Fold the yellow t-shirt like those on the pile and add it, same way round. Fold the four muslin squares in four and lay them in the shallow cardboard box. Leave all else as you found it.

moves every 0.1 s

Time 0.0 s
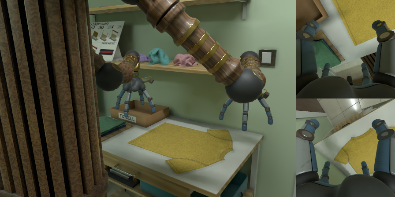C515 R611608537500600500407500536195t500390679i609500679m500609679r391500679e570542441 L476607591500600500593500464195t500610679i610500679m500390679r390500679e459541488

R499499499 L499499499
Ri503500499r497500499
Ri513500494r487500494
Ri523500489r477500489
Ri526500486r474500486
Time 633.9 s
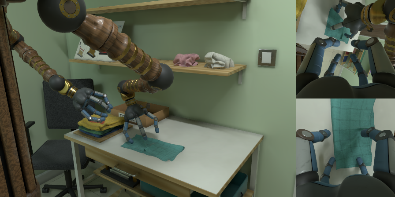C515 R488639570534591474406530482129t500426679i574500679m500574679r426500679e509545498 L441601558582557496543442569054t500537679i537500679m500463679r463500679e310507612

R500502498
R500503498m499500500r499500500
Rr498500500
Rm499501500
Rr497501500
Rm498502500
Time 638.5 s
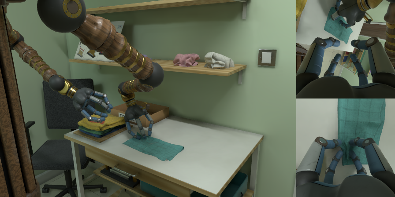C515 R487644581534591474406530482037t500469679i529500679m502526677r475499677e500544507 L441601558582557496543442569054t500537679i537500679m500463679r463500679e310507612

R500503501t500506500i494500500m498498502r502501502
R500503501t500505500m497499502
R500503501t500504498i494500497m497498499r503501499
R500504501t500511495i483500492m497487494r513501494
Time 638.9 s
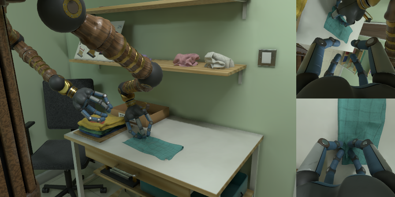C515 R487645582534591474406530482025t500476678i522500678m502520676r480499677e499544508 L441601558582557496543442569054t500537679i537500679m500463679r463500679e310507612

R500504501t500518490i474500485m498478487r522501487
R500502501t500520488i471500481m498473483r527501482
R500500502t500509495i487500492m497484490r516502490
R500501501t500503499i494501497m498490495r509503495
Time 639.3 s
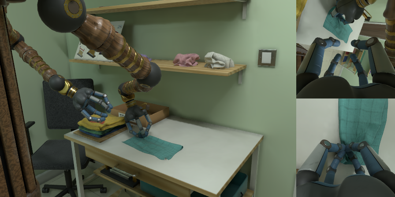C515 R487646583534591474406530482005t500487673i508499670m502512672r489497672e497544510 L441601558582557496543442569054t500537679i537500679m500463679r463500679e310507612

R500501501t500499501i500501501m498496499r503503499
Rt500501500i498501500m498494498r505503498
Rt500505498i494501497m498490495r509503495
Rt500508496i490502494m498487492r513503492
Rt500510494i487501492m498484490r516503490
Rt500512493i484501490m498481487r519503488
Rt500513492i481501487m498478485r522503485
hold
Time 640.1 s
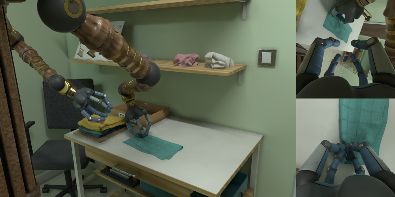C515 R487646584534591474406530482004t500487674i508498672m502511674r490497673e497544510 L441601558582557496543442569054t500537679i537500679m500463679r463500679e310507612

Rt500513492
hold
Rm497477485
hold
R500500498m498478485
R500499495t500508495i489502493m498485491r514503491
R501498492t500497501i504502502m498500500r499503500
R501497492t500487504i518502506m498514504r485503505
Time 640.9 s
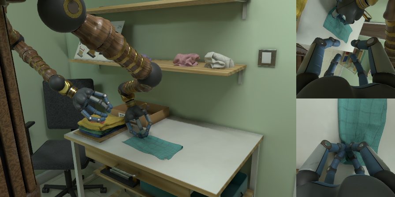C515 R487645582534591474406530482009t500485675i510499673m502513675r488498674e498544509 L441601558582557496543442569054t500537679i537500679m500463679r463500679e310507612

R500498494t500489505i517501507m498513505r486503506
R500498495t500486504i517501505m499517504r481502505
R500499496t500495501i507500502m499511504r487502504
R500500496t500494500i509500501m499516503r483502503
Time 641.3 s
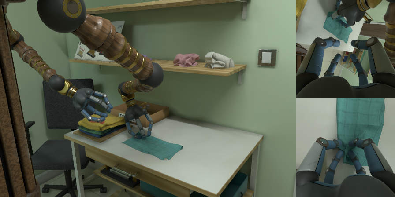C515 R487644581534591474406530482033t500471679i527500679m500524677r475500677e500545507 L441601558582557496543442569054t500537679i537500679m500463679r463500679e310507612

R500500496t500499499i503500500m499513503
R501501496t500495500i507500500m499518503r481501503
R501501496t500497500i503500500r484501504
R500501495t500494500i506500500m500519503r481500503
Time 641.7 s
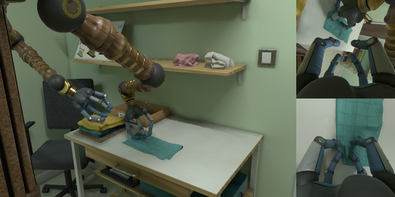C515 R487643579534591475406530482047t500466679i533500679m500533677r466501677e501545506 L441601558582557496543442569054t500537679i537500679m500463679r463500679e310507612

R500501495t500497500r483500504
R500502496t500494500i506500500m500518503r480500503
R500502496m500516503
R500502495t500494500i506500500m500518503r480500503
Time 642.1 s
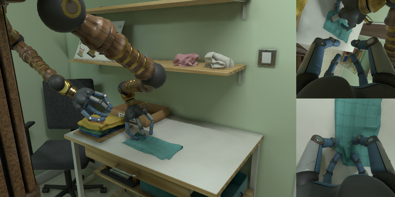C515 R487643578533591475406530482063t500460679i539500679m500543677r457500677e502545505 L441601558582557496543442569054t500537679i537500679m500463679r463500679e310507612

R500502495m500517503r481500503
R500503496t500495500i505500500m499517503r482500503
R501503496t500496500i505500500m499516503r483501503
R501503495t500495500i505500500m498516503r483501503
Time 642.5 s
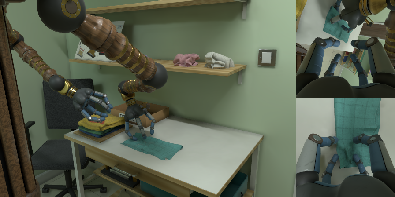C515 R488642577533591475406529482077t500454679i545500679m501551678r449500678e504545504 L441601558582557496543442569054t500537679i537500679m500463679r463500679e310507612

R501504495t500496500i505500500m498515503r483501503
R500504495t500496500i505500500m498515502r484501502
R500504495t500496500i505500500m498515502r483501502
R500504495t500496500i504500500m498515502r484501502
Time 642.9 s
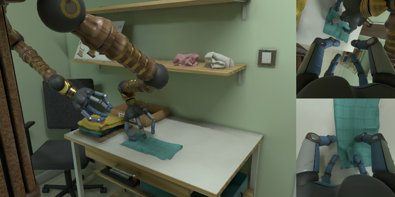C515 R488641576533591475406529483087t500449679i551500679m500556679r444499678e505545502 L441601558582557496543442569054t500537679i537500679m500463679r463500679e310507612

R500504495t500496500i504500500m498515502r484501502
R500504495t500496500i504500500m499515502r484501502
R500504495t500497500m499514502r486502502
hold
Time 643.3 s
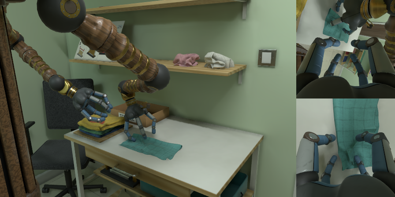C515 R488641575533591475406529483096t500444679i555500679m500560679r439499679e506545501 L441601558582557496543442569054t500537679i537500679m500463679r463500679e310507612

Rm499511502r489502502
Rm499510502r490502502
Rm499509502r491502502
Rt500499500i501500500
R500504496m499508502r492502501
R499504494r493502501
R498503492m500507501
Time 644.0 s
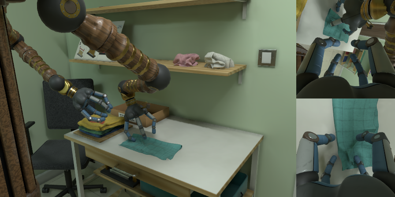C515 R488641574533591475406529483097t500443679i556500679m499560679r437499679e506546501 L441601558582557496543442569054t500537679i537500679m500463679r463500679e310507612

R497503491m501506501r496503501e500500501
R497504490m501505501r499504501
R497504490m501504501r502505501
R497504490m501503501r504505500
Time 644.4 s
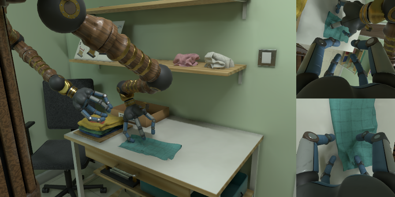C515 R486641571533591476406530483098t500443679i556500679m500561680r436499680e508546499 L441601558582557496543442569054t500537679i537500679m500463679r463500679e310507612

R498503491m500502501r505505500
R499499494m500502501r505505500
R500494496m500501501r504503500
R504486497r503499499
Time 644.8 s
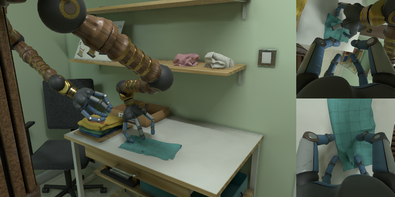C515 R486639569533591475406530482099t500443679i557500679m500562680r442503680e509546498 L441601558582557496543442569054t500537679i537500679m500463679r463500679e310507612

R508482498m500496499r502497499
R507488498
R502496498m500496499r500498500
R500499499
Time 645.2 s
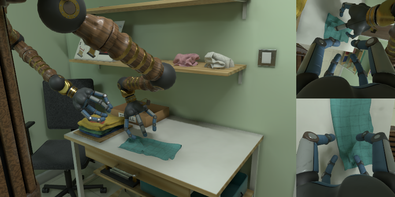C515 R488635569534591475406530482095t500443679i557500679m500558679r443500679e511544497 L441600558582557496543442569054t500537679i537500679m500463679r463500679e310507612

hold
R501499498t500501500i499500500m500498499r501500500
R505495497501499501500t500504499i494500499m500493498r506500499 L502501499500498502500
R510490496503497502500t500502500i498500500m500497500r502500500 L503502499499495504500t500501500i501500500m500499500r499500500
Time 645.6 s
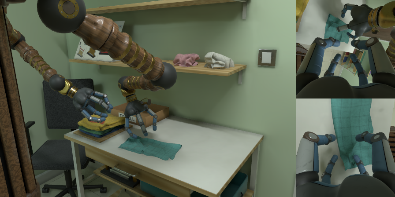C515 R490633569533591476406529481088t500446678i554500678m500553678r446500679e512544496 L441601559581559498543444571054t500537679i537500679m500463679r463500679e312507612

R516486494505495503500t500503499i496500499m500496499r504500499 L505504499499492506500
R520482492506494504500t500508499i489500498m500490498r511500498 L506506499499489508500t500502500i502500500m500498500r498500500
R522480491506494504500t500504500i497500500m500497500r503500500 L508507499498488509500
R521481490506494504500t500504499i494500499m500494499r506500499e524488472 L508507500498488509500t500502500i502500500m500498500r498500500
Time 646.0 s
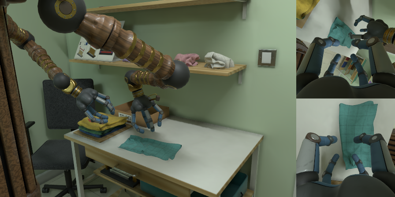C515 R498626566530595487407526475077t500451678i548500678m500548678r452500678e523541485 L444604560573568508537451579058t500539679i539500679m500461679r461500679e323508615

R519483489506494504500t500499501i501500501m500502501r499500501 L508508501499488509500i501500500
R519484488506493504500t500501500i497500500m500498500r503500500 L509508501499488509500
R518485486506492504500t500509498i487500497m500488497r513500497 L510509501498488508500
R518485485507491503500t500503501i498500501m500498501r503500501 L511509501498488507500i501500500
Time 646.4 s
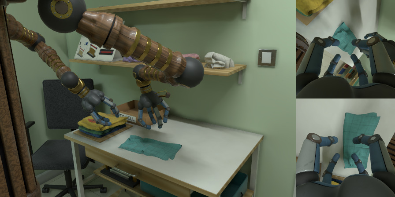C515 R507619562525597500409523466065t500456677i540500676m500541676r459500677e533536471 L448609561561577518527458586060t500540679i540500679m500460679r460500679e338511616

R517486485507491503500t500502502i501500502m500500502 L511509502498487506500
R517487485506490503500t500500501i499500501m500500501r501500501 L512510502498486505500
R517487484506490503500t500501500i500500501m500500501r500500501 L513511503498486505500
R517487484507490503500t500504499i496500499m500496499r504500499 L514511503497487506500t500501500i501500500m500499500r499500500
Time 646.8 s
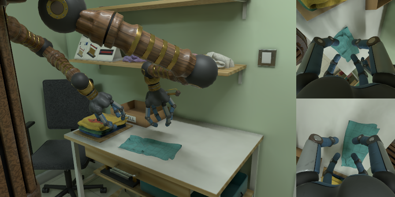C515 R515613555519597513414523455066t500457679i541500679m500542678r459500679e540532453 L453614563550583526512463592060t500540679i540500679m500460679r460500679e348519614

R517488484507490503500t500508498i491500497m500490497r509500497 L515512503497487506500
R518488484507490503500t500504500i498500500m500497500r502500500 L516513504498487505500
R518488485507490503500t500502499i496500499m500497499r504500499 L516513504498487505500
R517490485506490503500t500499501i502500502m500503502r498500502 L516512504498487505500t500501500m500499500r499500500
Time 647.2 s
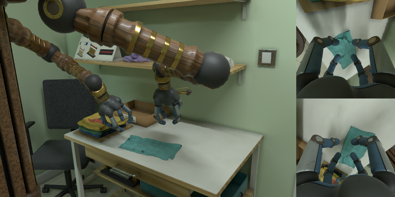C515 R523608549512596526421525444055t500462678i536500677m500537677r464500677e543528434 L460620565536588531496468595062t500541679i541500679m500459679r459500679e359527610

R516492486506491503500t500501500i499500500m500499500r501500500 L515512504498488505500
R514493488505493503500t500505499i493500498m500493498r507500498 L513511504498490504500
R510494491504495502500t500499501i501500501m500501501r499500501 L510508503499493503500
R506496494503496501500t500502499i496500499m500496499r504500499 L506505502500495502500
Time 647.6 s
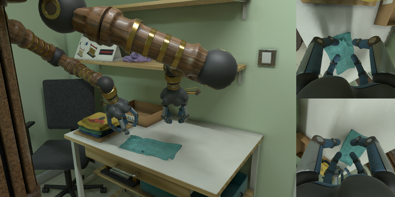C515 R529605545505594533426526438052t500463678i535500678m500535677r466500678e543525421 L465625567526591533485470594063t500542679i541500679m500459679r459500679e368532606

R502498496t500499501i504500502m500503502r496500502 L502502501500497500500
hold
Rt500499501
hold
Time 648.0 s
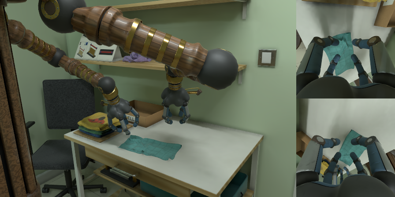C515 R529605544505594534427526437054t500463679i537500679m500537679r463500679e543525419 L466625567526591534483470594063t500542679i541500679m500459679r458500679e369533605

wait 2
R498499500 L499499501
hold
L498500501
R498499500
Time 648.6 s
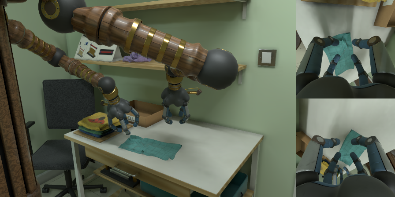C515 R529605545505594534427526437054t500463679i537500679m500537679r463500679e543525419 L466625568526591534483470594063t500542679i541500679m500459679r458500679e369533605

hold
hold
L499502498500498500500t500501500i501500500m500499500r499500500
L498506496500496500500t500502500i502500500m500498500r498500500
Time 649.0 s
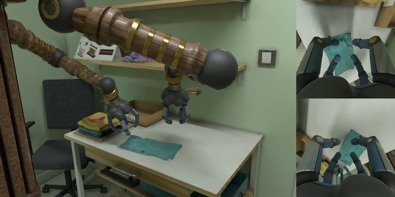C515 R529605545505594534427526437054t500463679i537500679m500537679r463500679e543525419 L466626567525591534481470593064t500542679i542500679m500458679r458500679e369534605

L498510495499493501500t500502500i503500500m500497500r497500500
L498513494499491501500m500498500r498500500
L499514494500491500500t500503500i503500500m500497500r497500500
L499515495500491500500t500502500m500498500r498500500
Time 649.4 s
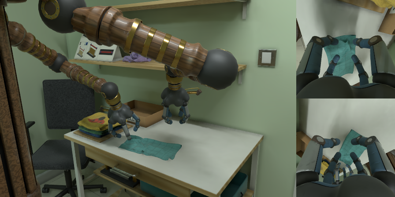C515 R529605545505594534427526437054t500463679i537500679m500537679r463500679e543525419 L466632565520591536469471590070t500545679i545500679m500455679r455500679e371540601

L498515497499493500500t500502500i502500500m500498500r498500500
L498515499499496500500
L499513500500498500500
L499511500
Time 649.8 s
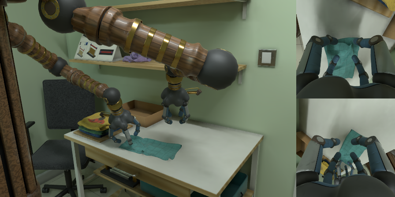C515 R529605545505594534427526437054t500463679i537500679m500537679r463500679e543525419 L465639565517592537464471589073t500546679i546500679m500454679r454500679e372545597

L499508500
L499506499
hold
hold
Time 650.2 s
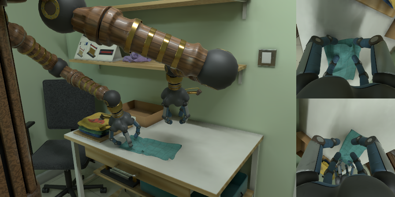C515 R529605545505594534427526437054t500463679i537500679m500537679r463500679e543525419 L466641564517591537464471589073t500546679i546500679m500454679r454500679e372546596

L498499500
hold
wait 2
L499500500
L499501500
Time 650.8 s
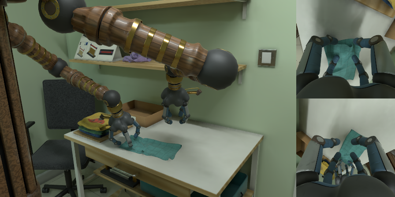C515 R529605545505594534427526437054t500463679i537500679m500537679r463500679e543525419 L465641565517591537464471589073t500546679i546500679m500454679r454500679e372546596

hold
hold
L499501500
hold
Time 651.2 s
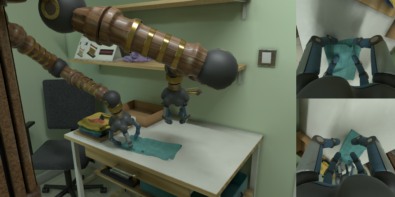C515 R529605545505594534427526437054t500463679i537500679m500537679r463500679e543525419 L465642565517591537464471589073t500546679i546500679m500454679r454500679e372546596

hold
L499501500
Lm500499500
Li501500500m501498500
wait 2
L498501499t500497499i498500499m501501500r504500499
Lt500494498i493500498m500506498r509500497
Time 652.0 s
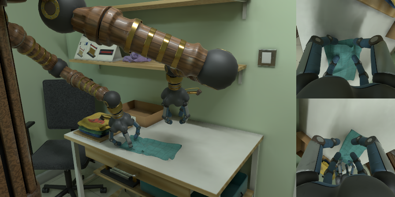C515 R529605545505594534427526437054t500463679i537500679m500537679r463500679e543525419 L465642564517592536464471589070t500545679i545501678m499455678r456500679e372547596

L498501498t500489496i485499495m501513496r516500494
L498501498t500486495i481500493m501518494r519500493
L498501498t500483493i476500490m500524490r523500490
Lt500504504i506500505m500494505r493500505
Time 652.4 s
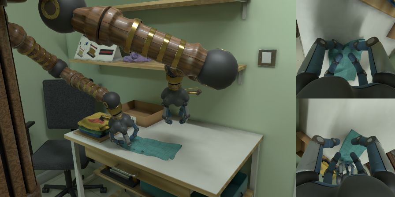C515 R529605545505594534427526437054t500463679i537500679m500537679r463500679e543525419 L465643564517592537464471589031t500527672i522500670m500477670r478500670e372547596

L498500499t500509505i511500506m500490506r489500506
L498500499t500504503i506500504m500494504r494500504
L498500498t500502501i504500502m500496502r496500502
Lt500497499i496500499m500504499r504500499
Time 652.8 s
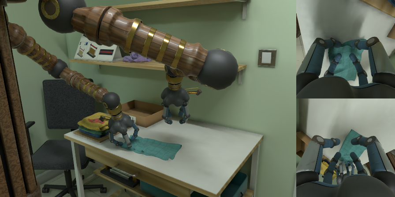C515 R529605545505594534427526437054t500463679i537500679m500537679r463500679e543525419 L465643563517591537464471589049t500536678i533500677m500467677r467500677e372547595

L498501499t500501501i503500502m500498502r497500502
L498501499t500499500i500500501m500500501r500500501
L498501498t500492497i490500496m500509496r510500496
Lt500487495i483499493m501516493r518500492
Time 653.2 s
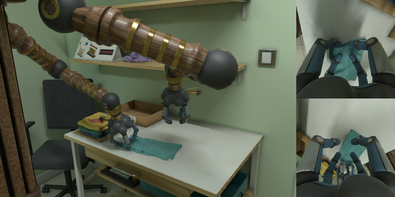C515 R529605545505594534427526437054t500463679i537500679m500537679r463500679e543525419 L464644562517592537464471589038t500530676i528501675m499473675r473500676e372548595

L498501499t500483492i476499487m501523488r525500487
L498500498t500487494i482500490m500518491
L498500498t500510507i514500509m500486509r486500509
L498500498t500511509i515500512m500485512r485499512
